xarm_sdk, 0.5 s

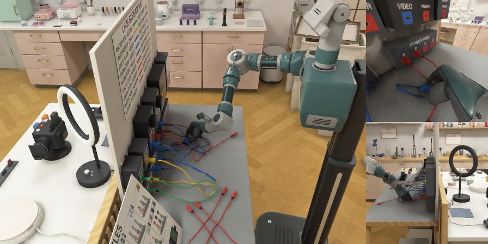R 574 26 16, 50 34 -80, 56 -83 0, 5, tips 15 33 124, 15 61 125, 7 43 67, -10 41 59, -21 40 54. Base. Camera 227 1165 972, 25 -77 -58, -96 -28 -3
arm.set_servo_cartesian([573.7, 25.9, 16.3, 179.7, -37.3, 34.3])
arm.set_gripper_position(42)
arm.move_thumb(15.0, 32.6, 124.4)
arm.move_index(15.3, 61.4, 125.5)
arm.move_middle(6.6, 43.4, 66.6)
arm.move_ring(-9.9, 41.3, 59.0)
arm.move_little(-21.2, 39.6, 53.9)
base.move(0.0, 0.0, 0.0)

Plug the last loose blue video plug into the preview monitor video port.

arm.set_servo_cartesian([584.0, 27.1, 49.9, 179.4, -37.1, 34.4])
arm.set_gripper_position(0)
arm.move_thumb(17.2, 58.1, 114.9)
arm.move_index(20.0, 36.5, 115.6)
arm.move_middle(6.6, 44.4, 63.0)
arm.move_ring(-9.8, 42.6, 55.6)
arm.move_little(-21.4, 41.3, 50.8)
